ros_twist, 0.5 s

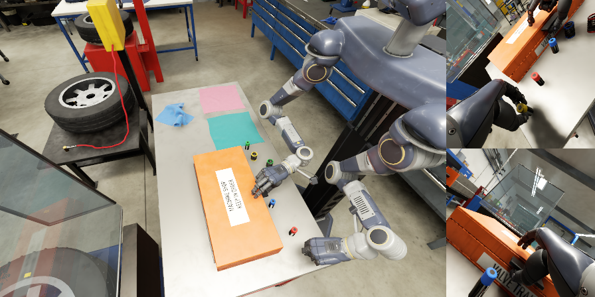R 379 77 83, 67 21 -71, 69 20 70, 54, tips 14 13 124, 23 82 126, 6 81 125, -10 40 66, -21 39 60. L 271 314 45, 0 0 -100, -94 35 0, 13, tips 15 -30 124, 24 -58 125, 7 -58 125, -10 -43 56, -22 -42 51. Base. Camera 609 397 817, -16 -61 -77, -97 26 -1

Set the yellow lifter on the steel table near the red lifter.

right_twist: {linear: {x: 0.000, y: 0.000, z: 0.000}, angular: {x: 0.00, y: 0.00, z: 0.00}}
right_gripper: {position: 0.054}
right_thumb: {thumb_x: 0.004, thumb_y: -0.001, thumb_z: 0.000}
right_index: {index_x: 0.000, index_y: 0.000, index_z: 0.000}
right_middle: {middle_x: 0.000, middle_y: 0.000, middle_z: 0.000}
right_ring: {ring_x: 0.000, ring_y: 0.000, ring_z: 0.000}
right_little: {little_x: 0.000, little_y: 0.000, little_z: 0.000}
left_twist: {linear: {x: 0.000, y: 0.000, z: -0.009}, angular: {x: 0.00, y: 0.00, z: 0.00}}
left_gripper: {position: 0.001}
left_thumb: {thumb_x: -0.001, thumb_y: 0.008, thumb_z: 0.003}
left_index: {index_x: 0.001, index_y: -0.006, index_z: 0.002}
left_middle: {middle_x: 0.001, middle_y: -0.004, middle_z: 0.001}
left_ring: {ring_x: 0.000, ring_y: 0.000, ring_z: 0.000}
left_little: {little_x: 0.000, little_y: 0.000, little_z: 0.000}
cmd_vel: {linear: {x: 0.000, y: 0.000}, angular: {z: 0.000}}
